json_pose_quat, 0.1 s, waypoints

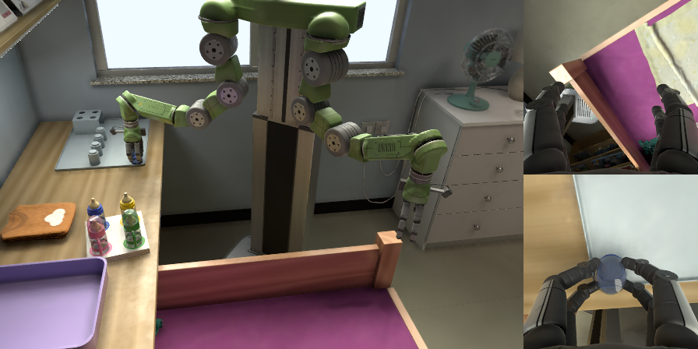R 182 -572 33, 0 0 -100, -83 -56 0, 27, tips 19 -21 145, 18 22 146, -18 22 145, -18 -22 145. L 253 568 194, 0 0 -100, 99 13 0, 126, tips 18 74 147, 18 -74 147, -18 -74 147, -18 74 147. Base. Camera 1335 629 977, -75 -38 -54, -47 88 3
{"right": {"position": [0.182, -0.572, 0.033], "rotation": [0.002, 0.883, -0.469, 0.001], "gripper": 0.027, "thumb": [0.019, -0.021, 0.145], "index": [0.018, 0.022, 0.146], "middle": [-0.018, 0.022, 0.145], "ring": [-0.018, -0.022, 0.145]}, "left": {"position": [0.253, 0.568, 0.194], "rotation": [0.001, -0.660, -0.752, 0.000], "gripper": 0.126, "thumb": [0.018, 0.074, 0.147], "index": [0.018, -0.074, 0.147], "middle": [-0.018, -0.074, 0.147], "ring": [-0.018, 0.074, 0.147]}, "base": [0.000, 0.000, 0.000]}

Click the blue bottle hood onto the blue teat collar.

{"right": {"position": [0.182, -0.572, 0.057], "rotation": [-0.003, 0.885, -0.465, 0.000], "gripper": 0.013, "thumb": [0.018, -0.007, 0.140], "index": [0.018, 0.000, 0.137], "middle": [-0.018, 0.000, 0.137], "ring": [-0.018, -0.002, 0.137]}, "left": {"position": [0.253, 0.569, 0.193]}}
